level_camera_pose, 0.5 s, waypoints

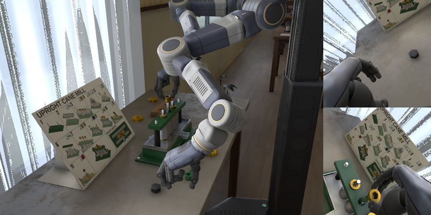R 11 401 1116, -2 100 -1, -98 -2 -19, 22, tips 15 29 124, 24 65 125, 6 65 125, -10 43 56, -22 42 51. L 34 490 666, 0 100 0, 99 0 -16, 45, tips 14 -17 124, 24 -77 125, 6 -77 125, -10 -41 66, -21 -39 60. Base. Camera 622, -1 37 93, 100 3 0
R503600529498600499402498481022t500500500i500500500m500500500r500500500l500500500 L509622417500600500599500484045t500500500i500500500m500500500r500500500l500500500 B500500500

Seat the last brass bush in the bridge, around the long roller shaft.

R503610529498600499402498481007t502517495i498490497m500491497l500500501 Li500499501
